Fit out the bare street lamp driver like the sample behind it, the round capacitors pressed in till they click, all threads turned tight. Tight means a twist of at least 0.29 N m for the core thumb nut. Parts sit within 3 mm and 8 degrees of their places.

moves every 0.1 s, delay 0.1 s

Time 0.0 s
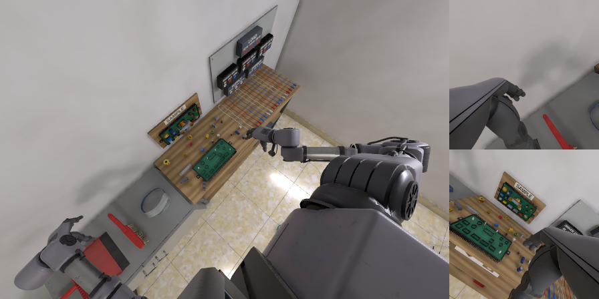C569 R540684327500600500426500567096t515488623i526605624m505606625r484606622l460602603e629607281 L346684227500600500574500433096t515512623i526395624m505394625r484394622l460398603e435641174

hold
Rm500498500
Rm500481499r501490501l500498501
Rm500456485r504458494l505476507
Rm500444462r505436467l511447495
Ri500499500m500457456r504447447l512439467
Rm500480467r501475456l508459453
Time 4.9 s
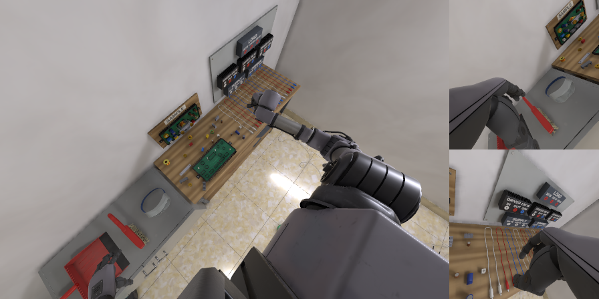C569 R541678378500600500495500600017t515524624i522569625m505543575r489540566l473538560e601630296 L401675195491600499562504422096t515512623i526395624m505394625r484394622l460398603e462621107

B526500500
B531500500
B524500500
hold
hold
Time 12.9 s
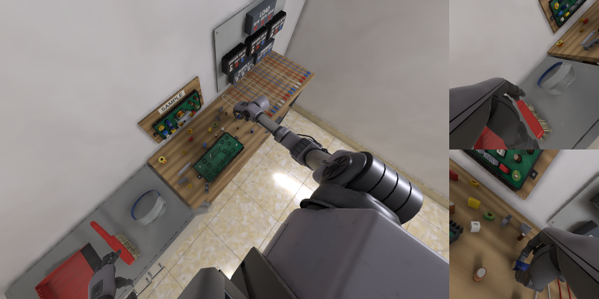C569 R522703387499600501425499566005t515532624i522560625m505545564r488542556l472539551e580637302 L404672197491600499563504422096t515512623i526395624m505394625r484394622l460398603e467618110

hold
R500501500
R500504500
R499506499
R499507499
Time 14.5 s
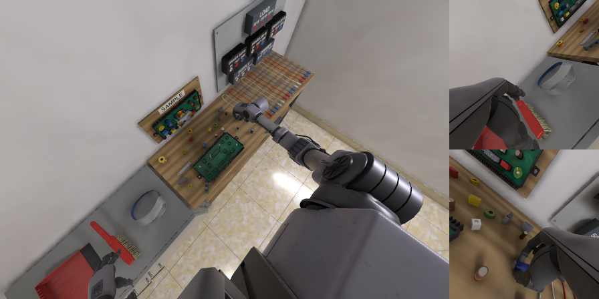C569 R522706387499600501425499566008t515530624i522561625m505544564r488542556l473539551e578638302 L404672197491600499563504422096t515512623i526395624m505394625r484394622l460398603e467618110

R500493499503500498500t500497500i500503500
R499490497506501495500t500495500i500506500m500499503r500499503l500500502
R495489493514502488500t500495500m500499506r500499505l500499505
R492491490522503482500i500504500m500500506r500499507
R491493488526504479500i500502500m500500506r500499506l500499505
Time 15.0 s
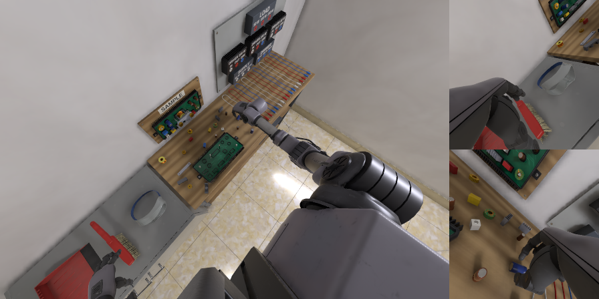C569 R522702386507599511426498567014t515526624i522566625m505544567r488541559l473539553e578640297 L404672197491600499563504422096t515512623i526395624m505394625r484394622l460398603e467618110

R492494488527504478500m500500505r500499505l500500504
R492495489527504477500i500501500l500500503
R492499491522503481500
R494503495515502487500m500500501
R498504499508501493500
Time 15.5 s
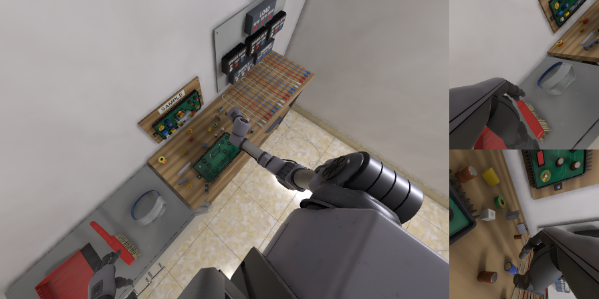C569 R519699382543576549429494570017t515524624i522569625m505543574r489540566l473538559e565649280 L404672197491600498563504422096t515512623i526395624m505394625r484394622l460398603e467619110

R500503500503500497500
hold
hold
R502508503500501500500
R504516505500502500500t500504500i499496500
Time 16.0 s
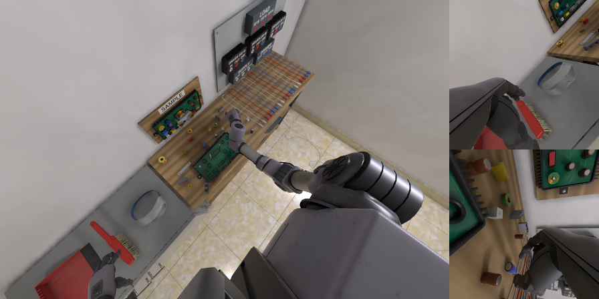C569 R519699382548569554429494570017t515524624i522569625m505543574r489540566l473538559e563649279 L404672197491600499563504422096t515512623i526395624m505394625r484394622l460398603e467618110

R504517505500502500500
R503512503i499496500
R502507501t500503500i499496500
Rt500503500i499496500
Ri499495500
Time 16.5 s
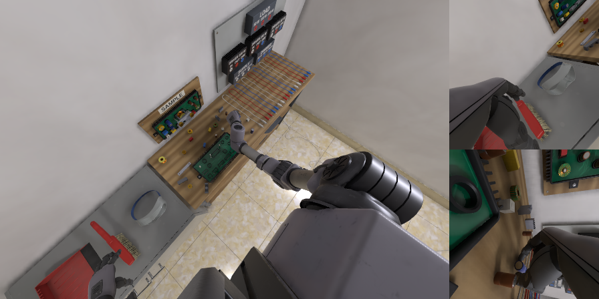C569 R520706384549569553431494572011t515528624i522564625m505543574r489540566l473538559e561649281 L404672197491600499563504422096t515512623i526395624m505394625r484394622l460398603e467618110

R500500500t500503500i499495500
Rt501500500i500498499
Rt501505499i500495498m500500499r500500499l500500499
Rt501509497i499491496m500500497r500500497l500500497
Rt501506498i500495498
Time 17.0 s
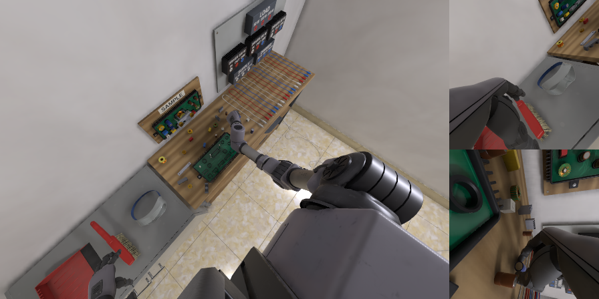C569 R520706384549569553431494572008t515530624i522561625m505543574r489540566l473538559e561649281 L404672197491600499563504422096t515512623i526395624m505394625r484394622l460398603e467618110

Ri500495499m500500497r500500497
R500499500t501505499m500500497r500500497l500500498
R497494498499500501500m500500497l500500498
R492488495497498502500i499494498m500500497r500501497l500500498
R481481487490494506500
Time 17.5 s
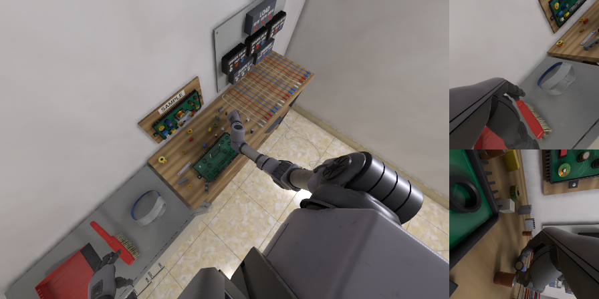C569 R520705383549570553431494572006t515531624i522561626m505544569r489540561l473538555e562649281 L404672197491600499563504422096t515512623i526395624m505394625r484394622l460398603e467618110

R470476480483491511500m500500497l500501498
R460474476478488514500t501507499i500493498r500501498
R457475473475486514500t501509498i499491497m500500497
R457480468473485513500t501510498i499490497m500501498r500501498l500501498
R460487463472485511500t501511497i499488496m500501498r500501498
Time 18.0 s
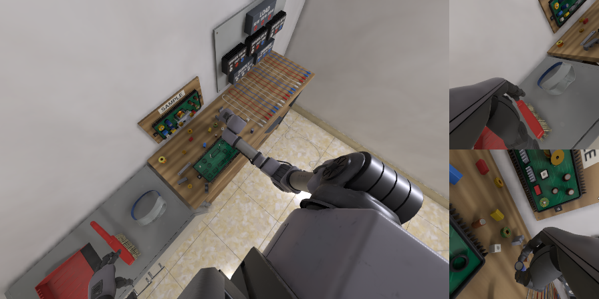C569 R503694372526590535420500560006t515531624i522560625m505544565r488541558l473539553e561649279 L404672197491600499563504422096t515512623i526395624m505394625r484394622l460398603e467618110

R463494458471485510500t502512496i499487495
R466498456470486508500t502513496i499486495m500501499r500501499l500501499
R467500455469486506500t503514496
R469502454469486505500
R473504451469486503500
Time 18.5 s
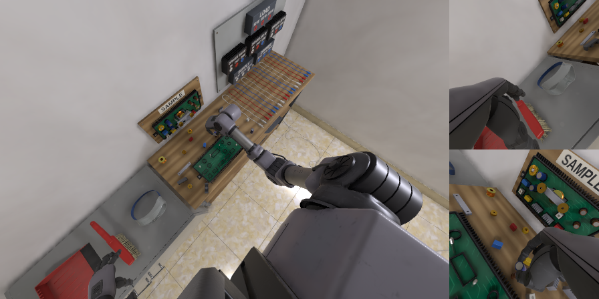C569 R483691349507599489406510533006t514532624i522560625m505545563r488543556l472540551e554647285 L404672197491600498563504422096t515512623i526395624m505394625r484394622l460398603e467618110

R479507448469486501500
R483509448470487499500
R484510450472487497500
R488510463479490497500
R493510480488495498500
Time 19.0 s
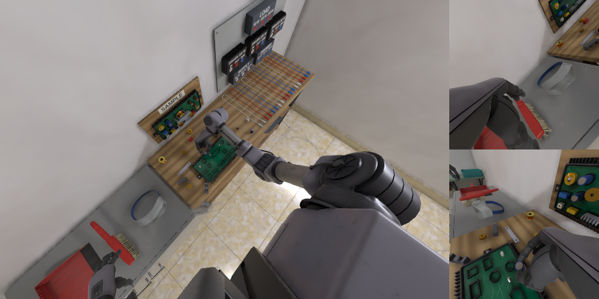C569 R472694320515581443402518501006t514532624i522560626m505545563r488543556l472540551e541644288 L404672197491600498563504422096t515512623i526395624m505394625r484394622l460398603e467619110

R499507492
R500503497498500499500t502509498i499489496
Rt502505499i499493498
Rm500499501r500500501l500499501
R500500501501500500500
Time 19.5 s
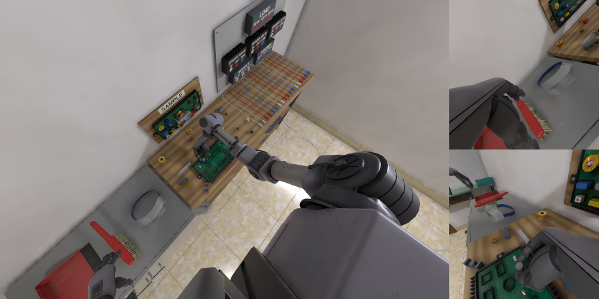C569 R471696314519574435402520494006t514531624i522560626m505545563r488543556l472540551e537643289 L404672197491600499563504422096t515512623i526395624m505394625r484394622l460398603e467618110

R501501501505501497500m500499502r500499502
R501502501508501494500
R500504500507501495500
R500504500
R502504500
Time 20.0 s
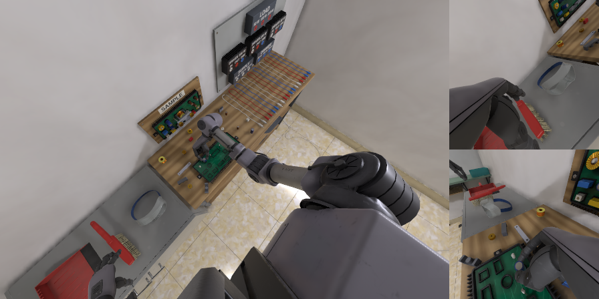C569 R471697315522578441403526497006t515531624i522560626m505544565r488542558l472539552e536644286 L404672197491600498563504422096t515512623i526395624m505394625r484394622l460398603e467618110

R503502500500500498500l500500501
R500502500499500494500
R498504500499500490500t502508498i499491497
R497504501499500490500t502509498i499490497m500501499r500501499l500500499
R498504500499500492500t502511497i499489496m500501498
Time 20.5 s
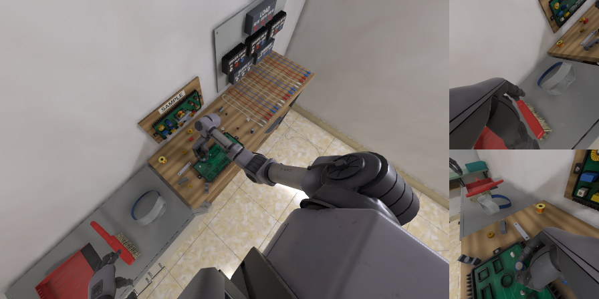C569 R471698315528576441406533497006t514531624i522560626m505544565r488542558l472539552e532643286 L404672197491600499563504422096t515512623i526395624m505394625r484394622l460398603e467618110

Rt502513497i499488496r500501498l500501499
Rt503515495i499487495
R501502499t503516495
R501502499
Rt502512497i499491497
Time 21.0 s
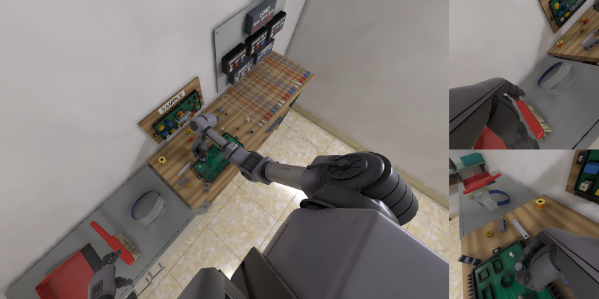C569 R470699315533573440408539497006t514531624i521559625m505545563r488543556l472540551e529641287 L404672197491600499563504422096t515512623i526395624m505394625r484394622l460398603e467619110

R501501499t501504499i500497499
R501500500t500499500i500501500
R501499500
Rt500499500i500501500
R500499500
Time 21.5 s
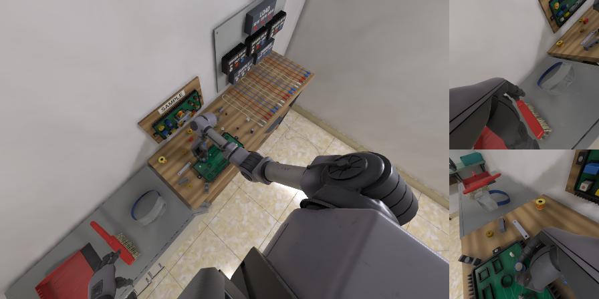C569 R470698315533573440408539497009t514529624i522560625m505545563r488543556l472540551e529641287 L404672197491600499563504422096t515512623i526395624m505394625r484394622l460398603e467618110

R500498500t500497500i500503500
R500494501501501500500t500496500i500504500
R502490504502505501500m500500501r500500501
R504487515505515503500t501500500i500503500m500499505r500498505l500498504
R508486527509525505500m500498507r500499505l501498505
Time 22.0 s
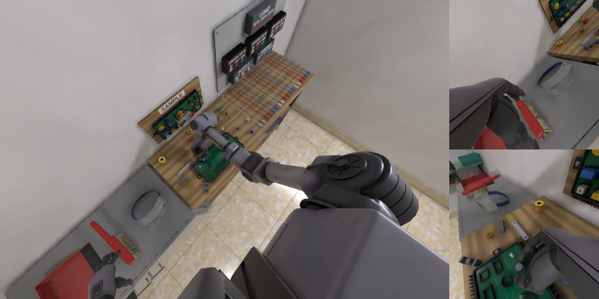C569 R470696316531574440408539500014t514525624i522564625m505545563r488543556l472540551e530642286 L404672197491600499563504422096t515512623i526395624m505394625r484394622l460398603e467618110

R510489534513533506500m500498508r500499505l501498506
R511494537515537505500i500501500m500500506r500499505l500499504
R510500536516537503500l500499503
R508504536516536501500m500501502r500499504
R506507530514531500500m500500501l500500501
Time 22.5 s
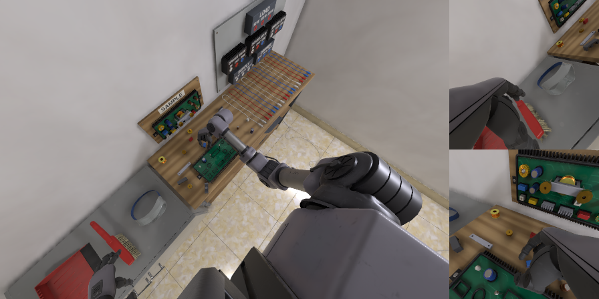C569 R473692333493588453422525558014t514526624i522566625m505544573r489541564l473538558e548648281 L404672197491600499563504422096t515512623i526395624m505394625r484394622l460398603e467618110

R504507522510524499500
R502505511506514499500
hold
hold
hold
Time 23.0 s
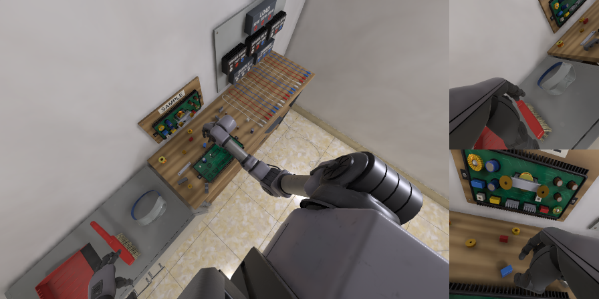C569 R475695344479594471448514584014t514527624i522566625m505544574r489540566l473538559e550650274 L404672197491600499563504422096t515512623i526395624m505394625r484394622l460398603e467618110

B500501500
B500508500
B500520500
B500535500
B500548500
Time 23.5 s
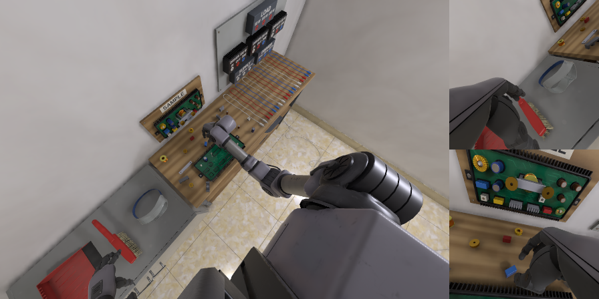C569 R475695343480594472448514584014t514526624i522566625m505544574r489540566l473538559e551650274 L405672196491600499563504423096t515512623i526395624m505394625r484394622l460398603e468619110

B501557500
B501561501
B501562501
B500558500
R501500501 B500550500
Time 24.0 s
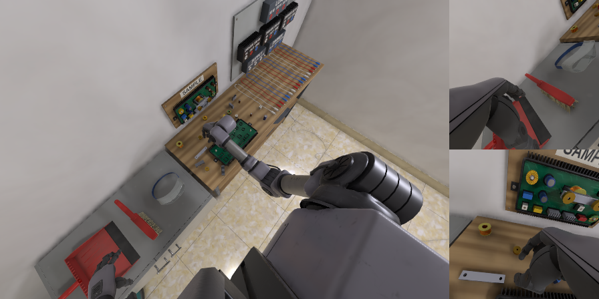C569 R471695341480594472448514584014t514526624i522566625m505544574r489540566l473538559e548650275 L400672195491600498563504422096t515512623i526395624m505394625r484394622l460398603e465619110

B500539500
B500526500
B500512500
hold
hold
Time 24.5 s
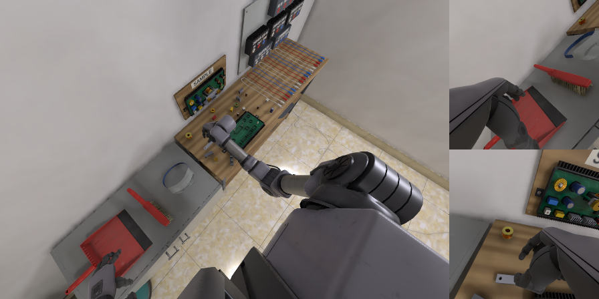C569 R475697341480594472448514584014t514526624i522566625m505544574r489540566l473538559e549652272 L403674195491600499563504422096t515512623i526395624m505394625r484394622l460398603e466621108

hold
hold
hold
hold
R503501512499506502500t500499500i500501500
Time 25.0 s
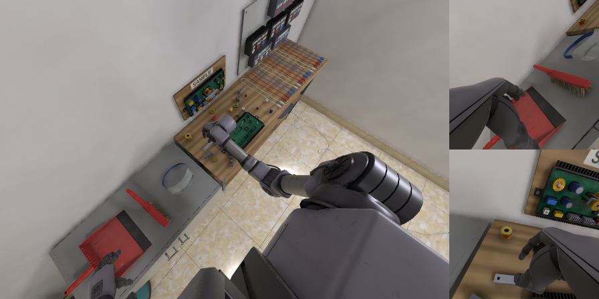C569 R474695344480594472447514584014t514526624i522566625m505544574r489540566l473538559e549650275 L404672197491600499563504423096t515512623i526395624m505394625r484394622l460398603e467619110

R506503526498513504500t500495500i500505500
R510504541497521507500t501492500i501508500
R512504550497526509500
R513505553498528510500
R513505554499529511500
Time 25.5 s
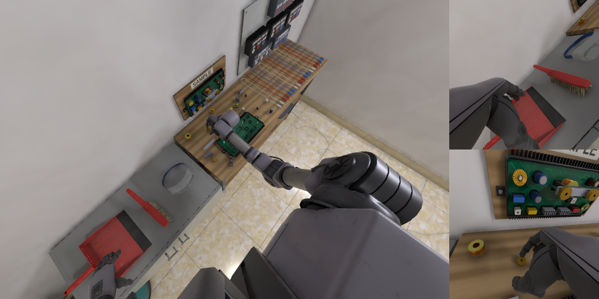C569 R477696363462589477475514596025t515519624i523574625m505544574r489540566l473538559e552648284 L404672197491600499563504423096t515512623i526395624m505394625r484394622l460398603e467619110

R513505553500529511500
R513506554501529510500
R511506551502527510500
R509507547503526509500
R505507533503519506500
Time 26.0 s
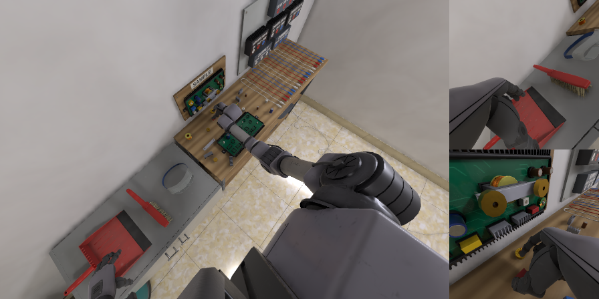C569 R482699391439580502521514597026t515519624i523575625m505544574r489540566l473538559e549643296 L404672197491600499563505423096t515512623i526395624m505394625r484394622l460398603e467619110

R500507519502511503500
R498505507501505501500
R500502502
hold
hold
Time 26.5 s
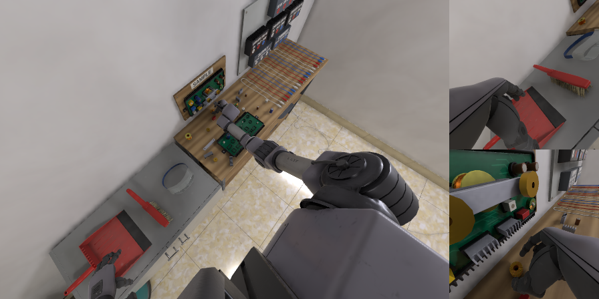C569 R483701399437577512535514593026t515519624i523575625m505544574r489540566l473538559e542640300 L404672197491600498563504423096t515512623i526395624m505394625r484394622l460398603e467619110

hold
hold
R496508503t500505500i500497500
R492515505t500506500i500495500
R490514505
R493510502t500505500i500495500
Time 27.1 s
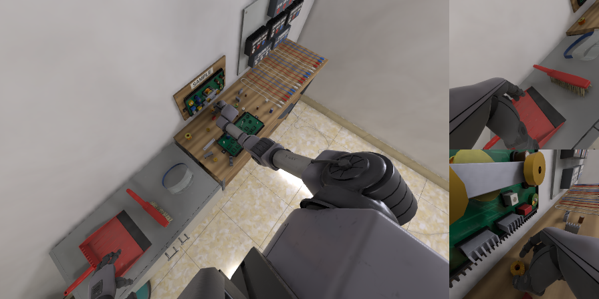C569 R481705400437577512535513593020t515523624i523571625m505544574r489540566l473538559e538638303 L404672197491600498563504423096t515512623i526395624m505394625r484394622l460398603e467619110

R497506500t500504500i500495500
Rt500504500
R500501500t500502499
Rt500508498i499492498m500500498r500500498l500500499
Rt501514496i499487496m500500497r500500497l500500497
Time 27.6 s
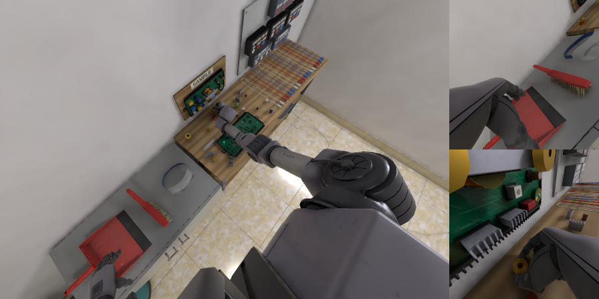C569 R479707401437577513535513593015t515526624i522568626m505544574r489540566l473538559e534635305 L404672197491600499563504423096t515512623i526395624m505394625r484394622l460398603e467619110

Rt501515496i499486495m500500497
Rt502516496i499485495m500500497r500500497
Rm500500497r500500497l500500498
Rm500500497l500500498
R501499500m500500497r500500497l500500498
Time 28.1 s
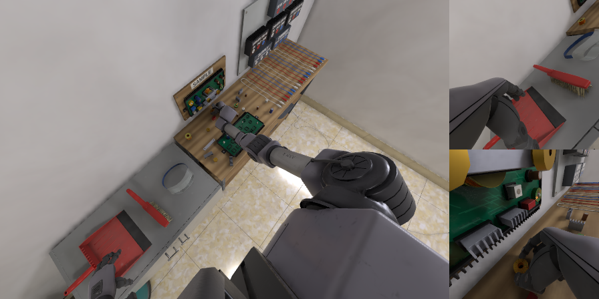C569 R479707400437577512535513593013t514527624i522566625m505544569r489540561l473538556e534635305 L404672197491600498563504423096t515512623i526395624m505394625r484394622l460398603e467619110

R504494498500498500500m500500497l500501498
R507488494500494500500
R510480485500484500500m500500497r500501497l500501498
R510475477500474500500
R511472469500465500500
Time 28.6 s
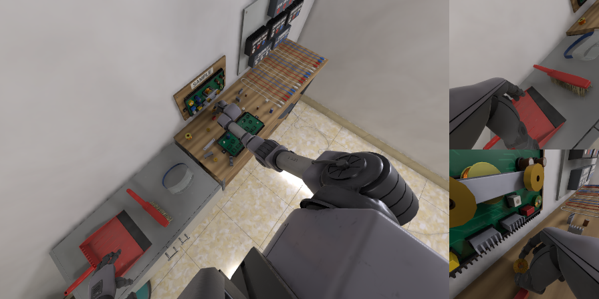C569 R482701396436577503520513597013t514527624i522566625m505544565r488541558l473539553e543640301 L404672197491600498563504423096t515512623i526395624m505394625r484394622l460398603e467619110

R511471463500458500500m500501498r500501499l500501499
R511476457499454501500
R512485451499452501500
R513496449499453501500
R513502448499454501500
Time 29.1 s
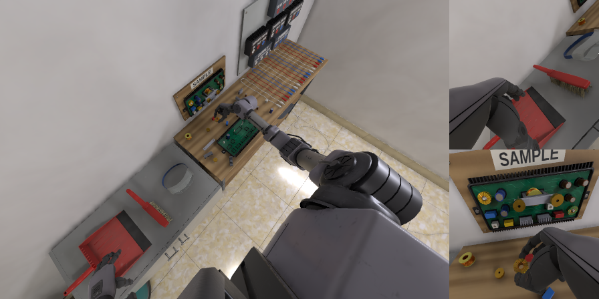C569 R489691372452577458447513584013t514527624i522566625m505545562r488542556l472540552e569639304 L404672197491600499563504423096t515512623i526395624m505394625r484394622l460398603e467619110

R512507450499454501500
R512514451499454500500
R509517458499461500500
R506516471499474500500t504516496r500501500l500501499
R503512486499487500500
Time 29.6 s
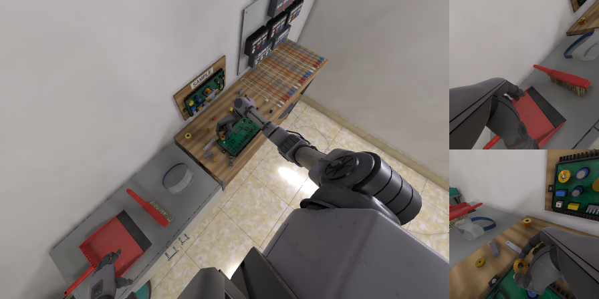C569 R497697347493577436404513526013t514527624i522566625m505545562r488542556l472540552e567638307 L404672197491600498563504423096t515512623i526395624m505394625r484394622l460398603e467619110

R501506495500494500500
hold
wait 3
R500500501
R501500501
hold
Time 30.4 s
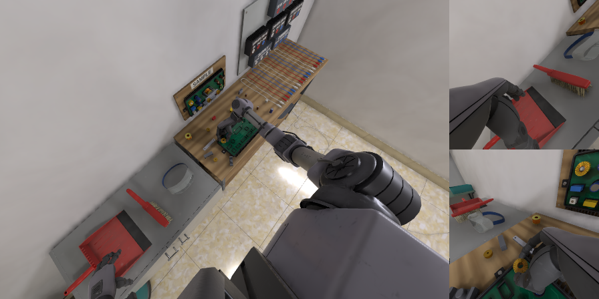C569 R497699345498577436402513518014t515527624i522566625m505545562r488543556l472541551e563638307 L404672197491600498563504423096t515512623i526395624m505394625r484394622l460398603e467619110

hold
hold
R499502500502500498500
R499503499503500497500
R499505499503500498500
R501507500
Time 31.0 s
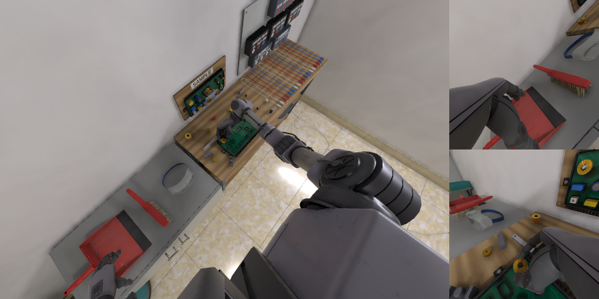C569 R497700345500579438403514518014t515527624i522566625m505545562r488543556l472541551e562638306 L404672197491600498563504423096t515512623i526395624m505394625r484394622l460398603e467619110

R501508500
R500508500
R499507500
R500505500
R500502500
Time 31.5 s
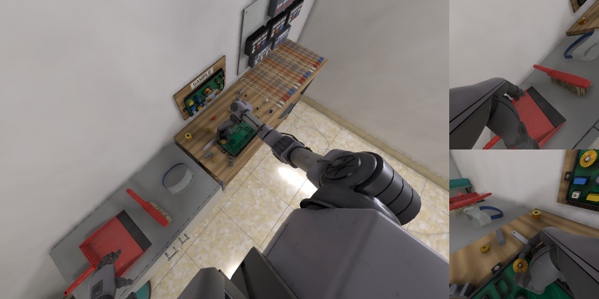C569 R498704345500579439403514518014t515527624i522566625m505545562r488543556l472541551e561639306 L404672197491600498563504423096t515512623i526395624m505394625r484394622l460398603e467619110

R500501500
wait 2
Rt502512497i499489497
Rt501504499i500496499
R500499500t500499500i500501500
hold
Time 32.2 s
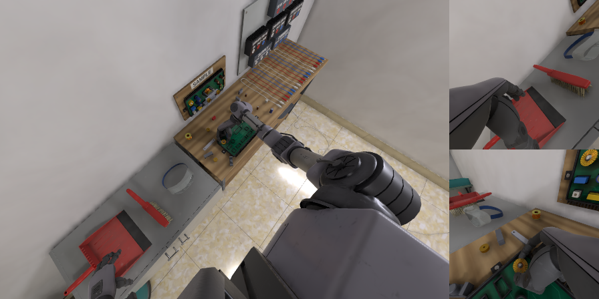C569 R498704345500579439403514519014t515527624i522566625m505545562r488543556l472541551e560639306 L404672197491600498563504423096t515512623i526395624m505394625r484394622l460398603e467619110

Rt500499500i500501500
hold
Rt500499500i500501500
Rt500499500
hold
R500499501t500498500m500500502r500499501l500499501
R500497501m500499506r500499505l500499504
